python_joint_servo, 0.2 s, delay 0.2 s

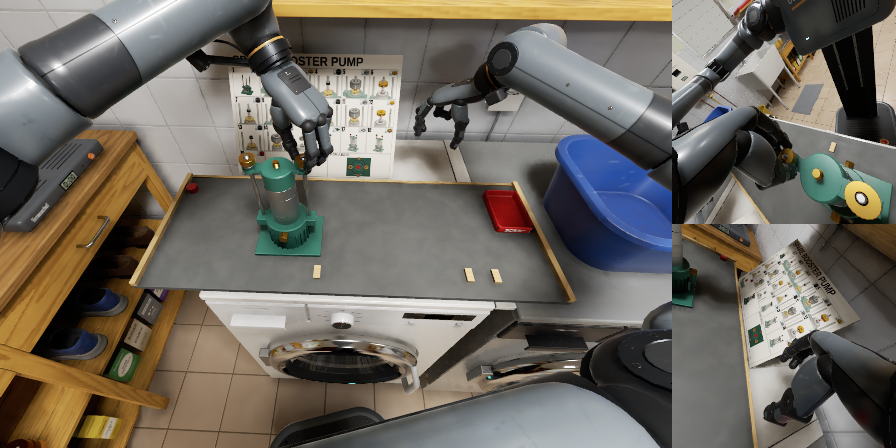R joints 42 79 -33 97 94 -61 -12, 623 -357 165, 0 -1 -100, 81 58 -1, 67, tips 16 5 124, 27 88 125, 6 89 125, -13 41 67. L joints 88 34 -59 77 127 -95 -72, 516 -44 239, -1 0 -100, 77 64 0, 18, tips 17 -28 123, 25 -64 125, 6 -61 125, -14 -43 56. Torso joints 650. Base. Head -12 52. Camera 124 -18 548, 61 -13 -78, -21 -98 0
right.servo_j([0.726, 1.383, -0.580, 1.690, 1.636, -1.061, -0.217])
right.gripper.move(0.067)
right.move_thumb(0.016, 0.005, 0.124)
right.move_index(0.027, 0.088, 0.125)
right.move_middle(0.006, 0.089, 0.125)
right.move_ring(-0.013, 0.041, 0.067)
left.servo_j([1.540, 0.590, -1.034, 1.350, 2.212, -1.656, -1.263])
left.gripper.move(0.018)
left.move_thumb(0.017, -0.028, 0.123)
left.move_index(0.025, -0.064, 0.125)
left.move_middle(0.006, -0.061, 0.125)
left.move_ring(-0.014, -0.043, 0.056)
torso.move(0.650)
base.move(0.000, 0.000, 0.000)
head.move(-0.210, 0.900)

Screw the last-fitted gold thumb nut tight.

right.servo_j([0.728, 1.383, -0.580, 1.691, 1.634, -1.062, -0.214])
right.gripper.move(0.068)
right.move_thumb(0.017, 0.004, 0.124)
right.move_index(0.028, 0.089, 0.125)
right.move_ring(-0.013, 0.040, 0.066)
left.servo_j([1.540, 0.593, -1.035, 1.351, 2.212, -1.658, -1.259])
left.move_thumb(0.017, -0.027, 0.123)
left.move_index(0.025, -0.065, 0.125)
left.move_middle(0.006, -0.062, 0.125)
left.move_ring(-0.013, -0.043, 0.056)
